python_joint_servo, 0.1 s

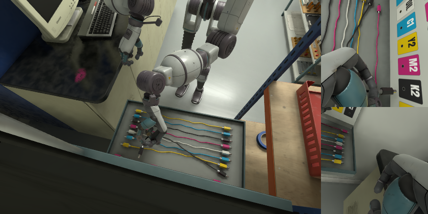R joints 52 48 -63 129 22 -97 80, 550 -159 954, -1 -3 -100, 96 -27 0, 6, tips 24 39 133, 27 77 135, 8 54 93. L joints 41 -1 -20 78 -18 -76 159, 881 88 907, 88 -22 -43, 15 -71 68, 0, tips 27 -48 133, 28 -65 136, 9 -56 78. Torso joints 554. Base. Camera 970 270 1539, -38 -28 -88, -48 88 -7
right.servo_j([0.911, 0.831, -1.095, 2.243, 0.384, -1.695, 1.397])
right.gripper.move(0.006)
right.move_thumb(0.024, 0.039, 0.133)
right.move_index(0.027, 0.077, 0.135)
right.move_middle(0.008, 0.054, 0.093)
left.servo_j([0.713, -0.024, -0.349, 1.361, -0.320, -1.334, 2.768])
left.gripper.move(0.000)
left.move_thumb(0.027, -0.048, 0.133)
left.move_index(0.028, -0.065, 0.136)
left.move_middle(0.009, -0.056, 0.078)
torso.move(0.554)
base.move(0.000, 0.000, 0.000)

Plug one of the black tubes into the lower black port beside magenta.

right.servo_j([0.911, 0.831, -1.095, 2.244, 0.384, -1.696, 1.397])
right.move_thumb(0.024, 0.040, 0.133)
right.move_middle(0.008, 0.055, 0.093)
left.servo_j([0.738, -0.025, -0.348, 1.324, -0.311, -1.337, 2.792])
left.move_thumb(0.029, -0.074, 0.116)
left.move_index(0.034, -0.040, 0.117)
